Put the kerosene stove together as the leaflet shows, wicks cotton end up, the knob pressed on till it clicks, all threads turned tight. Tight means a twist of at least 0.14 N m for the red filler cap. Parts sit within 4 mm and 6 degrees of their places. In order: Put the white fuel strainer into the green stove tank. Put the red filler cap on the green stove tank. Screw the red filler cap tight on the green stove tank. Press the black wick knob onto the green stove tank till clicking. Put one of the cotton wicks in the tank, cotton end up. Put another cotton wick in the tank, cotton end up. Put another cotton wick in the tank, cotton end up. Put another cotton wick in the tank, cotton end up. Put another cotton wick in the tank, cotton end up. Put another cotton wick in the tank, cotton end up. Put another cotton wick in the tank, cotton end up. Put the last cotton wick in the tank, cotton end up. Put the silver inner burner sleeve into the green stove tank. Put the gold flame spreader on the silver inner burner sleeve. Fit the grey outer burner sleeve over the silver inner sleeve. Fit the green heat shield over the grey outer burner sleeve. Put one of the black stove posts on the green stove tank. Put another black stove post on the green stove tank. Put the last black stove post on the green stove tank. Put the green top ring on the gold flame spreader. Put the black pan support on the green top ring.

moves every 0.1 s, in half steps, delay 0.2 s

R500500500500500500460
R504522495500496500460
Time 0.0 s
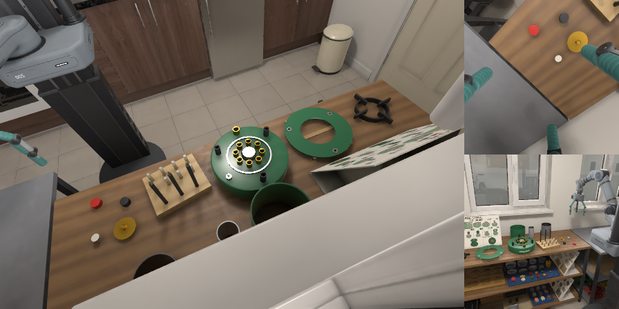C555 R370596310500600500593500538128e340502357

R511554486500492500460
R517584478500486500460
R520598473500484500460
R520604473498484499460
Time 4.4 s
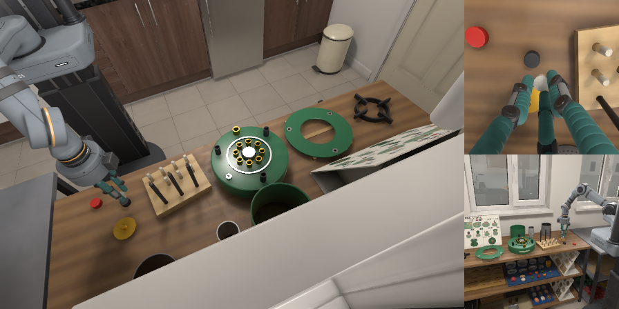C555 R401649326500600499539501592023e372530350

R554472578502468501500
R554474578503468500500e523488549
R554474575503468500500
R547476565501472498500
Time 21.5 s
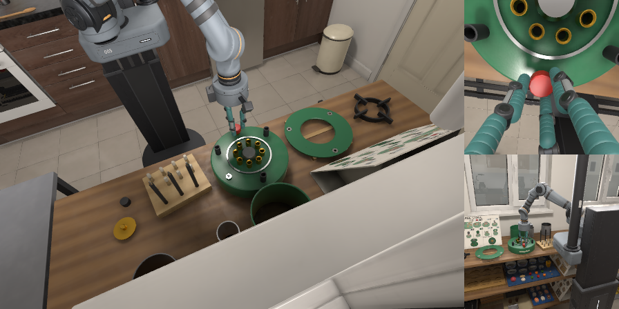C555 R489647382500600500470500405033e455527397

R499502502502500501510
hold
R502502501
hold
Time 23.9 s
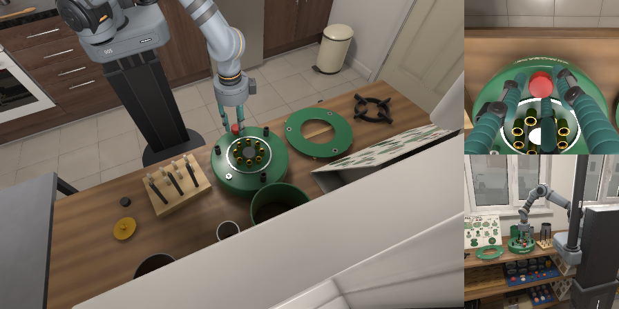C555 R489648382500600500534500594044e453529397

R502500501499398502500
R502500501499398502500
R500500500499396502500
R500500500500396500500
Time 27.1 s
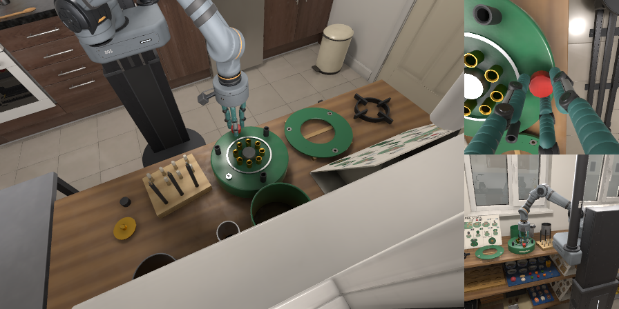C555 R489648382500600500418500557034e452530397

R499500502501604498500
R499500502503604500500
R499500502503602500500
R499500502501602498500
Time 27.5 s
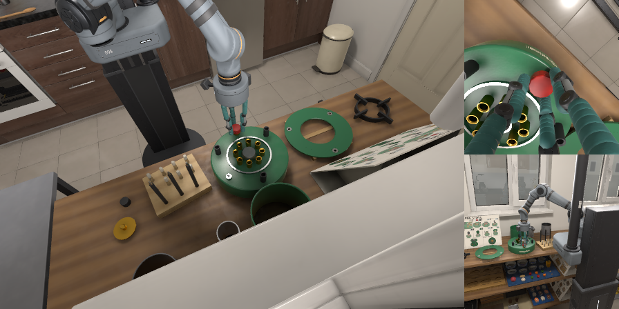C555 R489648382500600499481501598033e453529397

R499500502500602500500e494502501
R499500502501604498500
R499500502501604498500
R499500502501602498500
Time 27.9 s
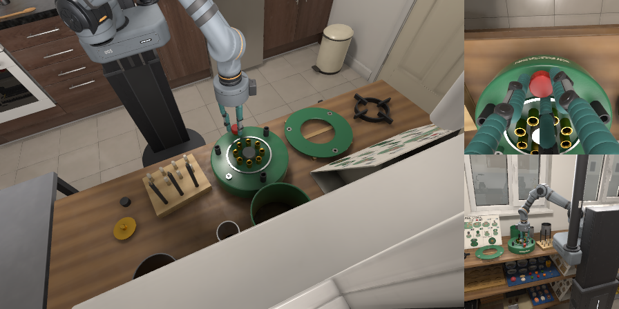C555 R489648382500600499555501584033e453529397

R499500502501602498500
R499500502503604500500
R499500502503604500500
R499500502500602500500
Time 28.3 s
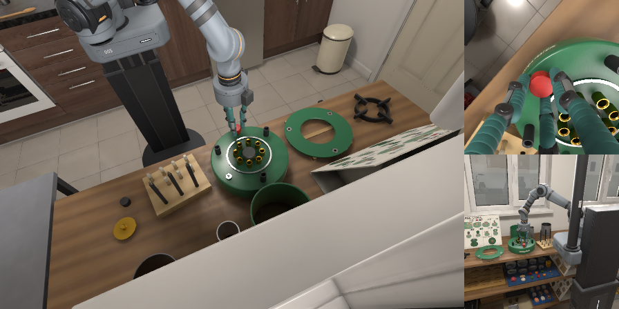C555 R489648382500600499598500522033e453529397

R499500502500602500500
R499500502501602498500
R499500502501604498500
R499500502501604498500
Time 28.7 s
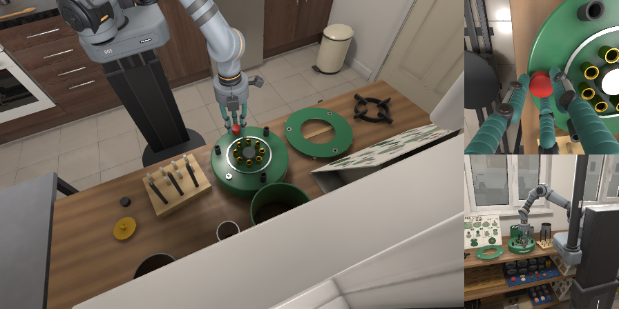C555 R489648382500600499585500448033e454529397

R499500502502602501500
R499500502502602501500
R499500502501602498500
R499500502501596498500
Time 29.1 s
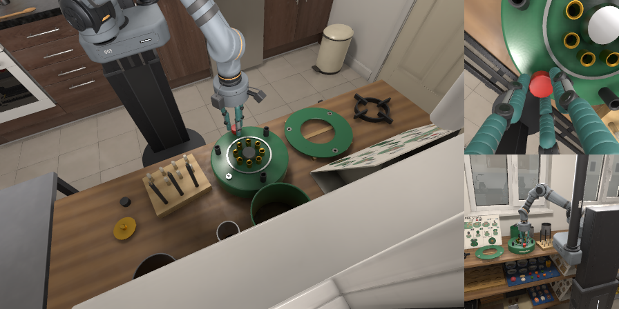C555 R489648382500600500525500403033e455528397

R499500502502560501500
R499500502502522501500
hold
hold
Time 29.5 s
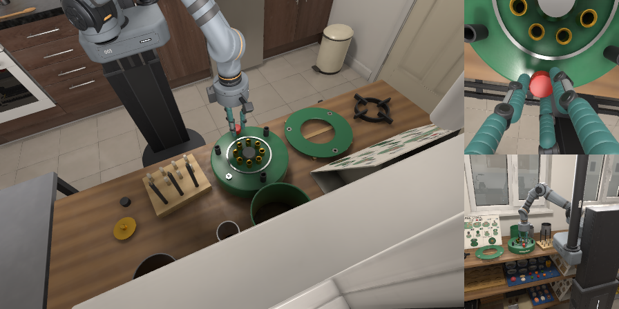C555 R489648382500600500470500405033e455528397

R499500502500500500510
hold
hold
hold
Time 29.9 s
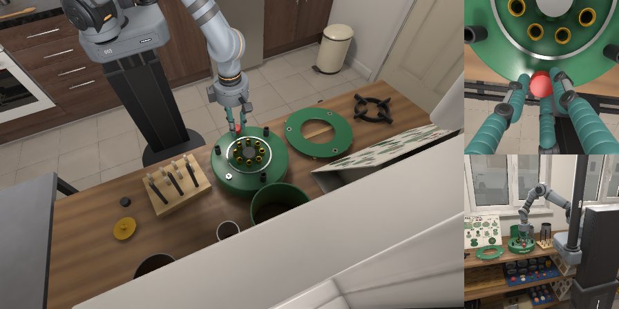C555 R489648382500600499469499405035e455528397

R501500498500492500500
R501500498500456500500
R500500500500418500500e491506498
R500500500500402500500
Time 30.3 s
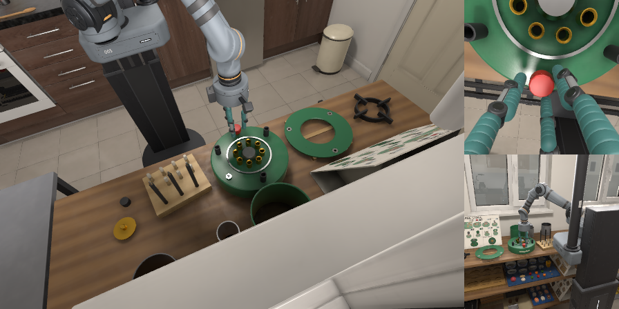C555 R489648382500600500475500403044e455528397

R500500500500400500500
R500500500500398500500
R500500500500398500500
R500500500500398500500
